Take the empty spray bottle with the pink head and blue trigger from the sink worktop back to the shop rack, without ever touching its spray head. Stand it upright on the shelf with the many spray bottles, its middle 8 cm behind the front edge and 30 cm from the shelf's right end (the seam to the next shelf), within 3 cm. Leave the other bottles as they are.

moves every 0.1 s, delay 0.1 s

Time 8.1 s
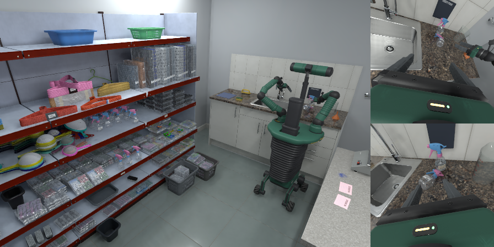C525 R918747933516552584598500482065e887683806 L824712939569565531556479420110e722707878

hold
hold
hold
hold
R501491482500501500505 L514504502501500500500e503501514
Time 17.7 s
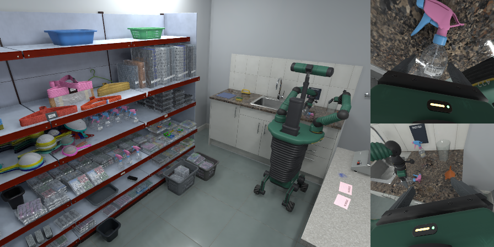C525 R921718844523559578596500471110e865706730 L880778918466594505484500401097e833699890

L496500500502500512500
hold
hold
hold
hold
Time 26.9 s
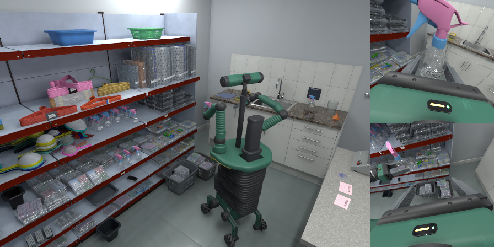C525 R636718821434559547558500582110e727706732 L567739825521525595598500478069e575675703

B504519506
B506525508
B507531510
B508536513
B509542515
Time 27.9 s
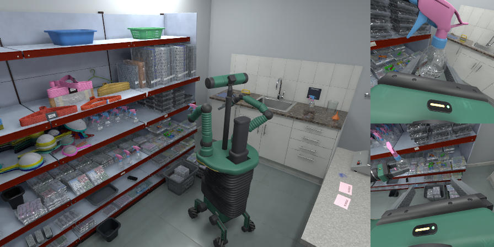C525 R585718810429559540549501587110e680705730 L516739808512525596599500488069e532675685

B513565523
B514568523
B515570524
B515570525
B514571525
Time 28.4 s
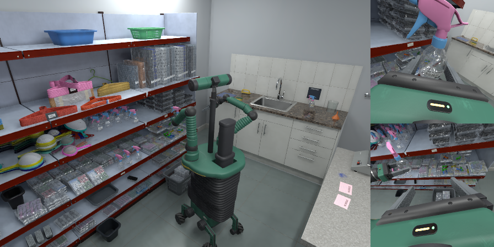C525 R540718795426559533541500591110e641705724 L470739787503525597600500497069e497675665

B514571524
B514570524
B514568524
B514567523
B514564522
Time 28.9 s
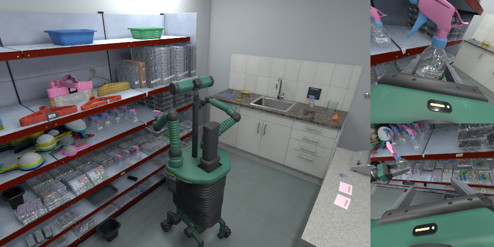C525 R494718776424559526533500594110e602706714 L426739761494525597600500506069e464675643

B513561521
B512558520
B511554519
B511550518
B510545516
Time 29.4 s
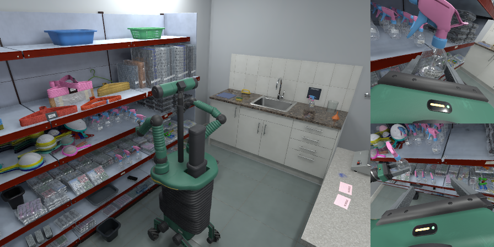C525 R457718756422559520525500597110e571706704 L390739736487525596599500514069e439675622

B508539513
B507534512
B506528510
B505522508
B504516505
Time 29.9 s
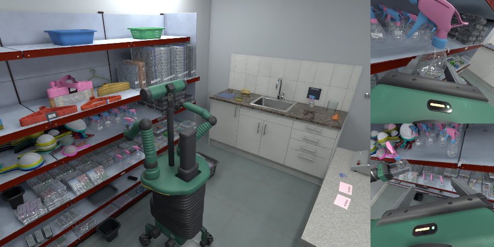C525 R436718743421559517521500598110e553706697 L370739719482524595598500518069e425675609

B502510503
hold
hold
hold
hold
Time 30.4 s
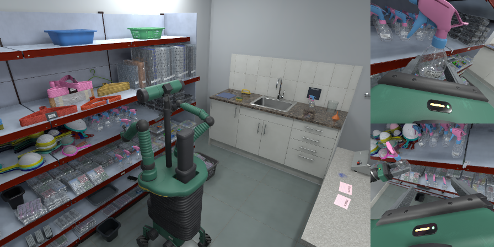C525 R433718741421559516520500598110e551706695 L367739717482525595598500519069e423675608

hold
hold
hold
hold
L498499500
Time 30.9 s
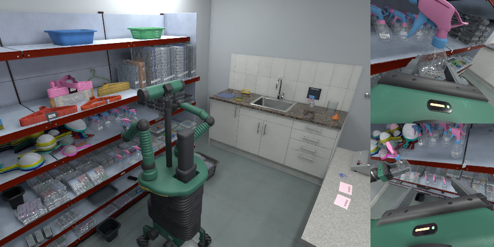C525 R433718741421559516520500598110e551706695 L367739717481525595598500519069e423675608

L490500509500499500500
L479501519500497500500
L470502528501496500500
L465503532501495500500
L463503534501495501500
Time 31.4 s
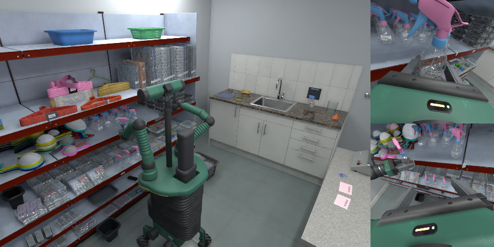C525 R433718741421559516520500598110e551706695 L356740728477524594597499523069e412677615

L463503535500494501500
L463502534500494501500
L463502534501494500500
L462504534501495500500
L464505533501495501500
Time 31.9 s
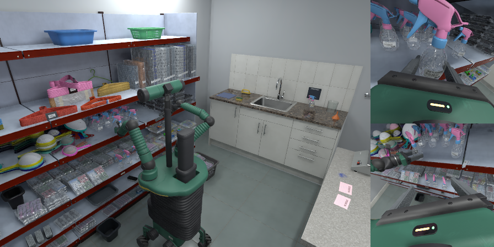C525 R433718741421559516520500598110e551706695 L340742746470524592595500531069e399684626

L468506529
L473506524
L480505517
L486504511
L493501505
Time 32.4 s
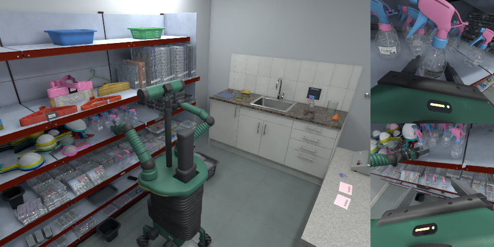C525 R433718741421559516520500598110e551706695 L325747761467524591594500534069e387697639

hold
hold
L500498498
hold
L500500499
L500501499
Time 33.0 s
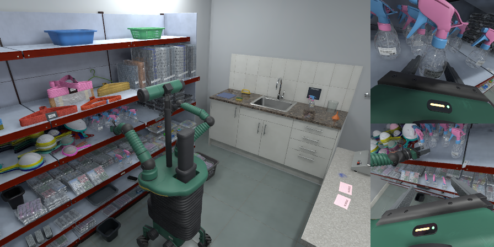C525 R433718741421559516520500598110e551706695 L325747761467523591594501534069e386697639

L500502499
L500503498
L501503498
L501503498
L501503499
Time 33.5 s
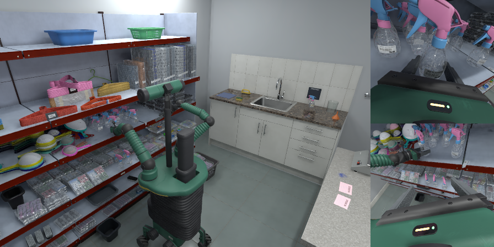C525 R433718741421559516520500598110e551706695 L325749761467523591594501534069e386698640

L500503499
L500503498
L500503498
L500498498
hold
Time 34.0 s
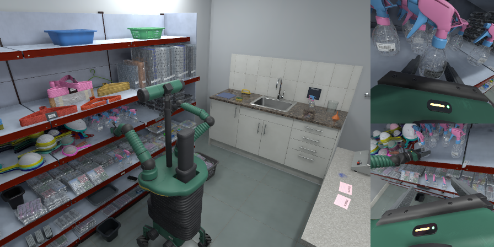C525 R433718741421559516520500598110e551706695 L325751761467523591594501534069e386699641

hold
hold
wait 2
L500498499500500500540
L500498499500500500540
L500498498500500500540
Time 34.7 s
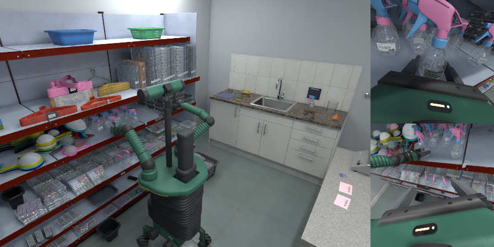C525 R433718741421559516520500598110e551706695 L325751761467523591594501534076e386699641

L500499498500500500527
hold
hold
L501498497
L505496486
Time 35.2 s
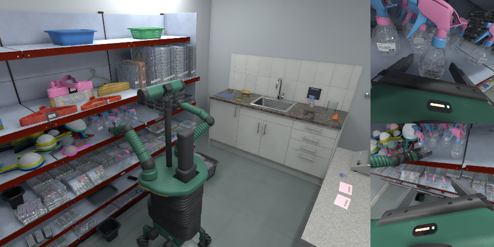C525 R433718741421559516520500598110e551706695 L325751761467524591594501534110e386699641

L510493474
L516490462
L520489455
L526488453
L532486456
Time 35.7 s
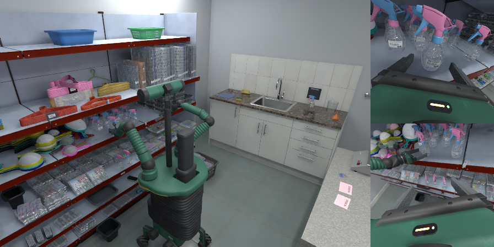C525 R433718741421559516520500598110e551706695 L330748747466523591594501535110e393689632

L536485461
L539484466
L536486471
L529488477
L517493486
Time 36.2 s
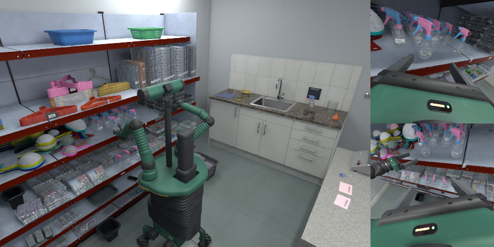C525 R433718741421559516520500598110e551706696 L349740726466523591594501535110e413677615

hold
L501499499
hold
hold
hold
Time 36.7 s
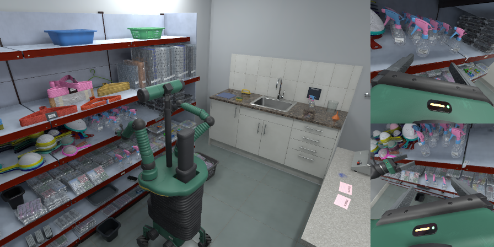C525 R433718741421559516520500598110e551706695 L352740724466524591594501534110e415676614

hold
hold
hold
hold
hold
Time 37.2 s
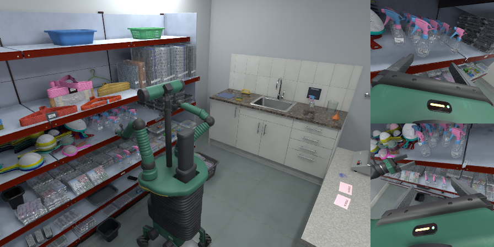C525 R433718741421559516520500598110e551706695 L352739724467524591594501534110e415676614

hold
hold
hold
hold
hold
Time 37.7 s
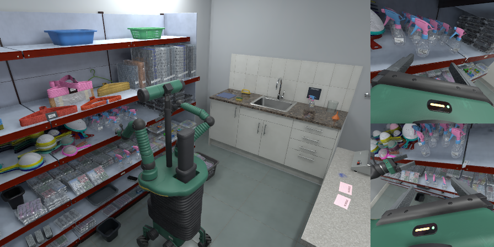C525 R433718741421559516520500598110e551706695 L352739724467524591594501534110e415676614

done
